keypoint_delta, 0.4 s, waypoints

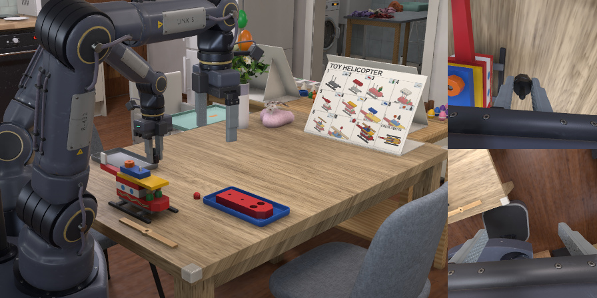R -16 335 1125, 0 100 0, 50 0 -87, 110. L -204 578 1635, 0 100 0, 67 0 74, 26. Base. Camera 693, 0 32 95, 100 0 0

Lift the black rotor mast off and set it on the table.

R500500500 L509517539505499473496500528 B500500500
